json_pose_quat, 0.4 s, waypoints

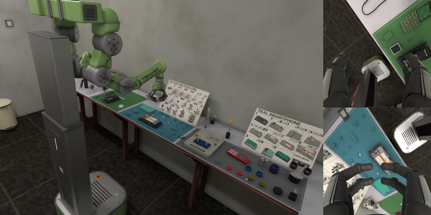R 470 -214 206, 2 2 -100, -80 60 0, 14, tips 19 -15 130, 18 15 131, -18 15 131, -18 -15 131. L 362 492 142, 0 0 -100, 81 -58 0, 126, tips 19 74 147, 18 -74 147, -18 -74 147, -18 74 147. Base. Camera -536 -1051 807, 70 56 -45, 65 -76 7
{"right": {"position": [0.470, -0.214, 0.206], "rotation": [0.012, -0.449, 0.894, 0.003], "gripper": 0.014, "thumb": [0.019, -0.015, 0.130], "index": [0.018, 0.015, 0.131], "middle": [-0.018, 0.015, 0.131], "ring": [-0.018, -0.015, 0.131]}, "left": {"position": [0.362, 0.492, 0.142], "rotation": [0.001, 0.890, 0.456, -0.001], "gripper": 0.126, "thumb": [0.019, 0.074, 0.147], "index": [0.018, -0.074, 0.147], "middle": [-0.018, -0.074, 0.147], "ring": [-0.018, 0.074, 0.147]}, "base": [0.000, 0.000, 0.000]}

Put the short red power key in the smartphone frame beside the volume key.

{"right": {"position": [0.471, -0.217, 0.204], "rotation": [0.011, -0.449, 0.894, 0.006], "index": [0.018, 0.016, 0.131]}, "left": {"position": [0.364, 0.490, 0.143], "rotation": [-0.001, 0.890, 0.456, -0.002], "middle": [-0.018, -0.073, 0.146], "ring": [-0.018, 0.073, 0.146]}, "base": [0.040, -0.067, 0.002]}
